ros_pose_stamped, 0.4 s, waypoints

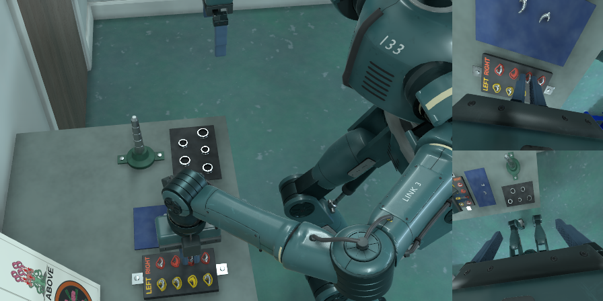R 406 -91 313, 0 0 -100, 0 -100 0, 110. L 513 218 27, 0 0 -100, -100 1 0, 10. Base. Camera 562 753 978, -14 -63 -77, -98 20 1
right_pose: {position: {x: 0.4064, y: -0.0913, z: 0.3130}, orientation: {x: -1.000, y: 0.000, z: 0.000, w: 0.000}}
right_gripper: {position: 0.1100}
left_pose: {position: {x: 0.5131, y: 0.2178, z: 0.0267}, orientation: {x: -0.705, y: 0.709, z: 0.000, w: 0.002}}
left_gripper: {position: 0.0104}
base: {forward: 0.0000, left: 0.0000, turn_left: 0.000}

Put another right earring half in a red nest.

left_pose: {position: {x: 0.5131, y: 0.2178, z: 0.0247}, orientation: {x: -0.704, y: 0.710, z: 0.000, w: 0.002}}
left_gripper: {position: 0.0254}
base: {forward: -0.0001, left: 0.0000, turn_left: 0.000}
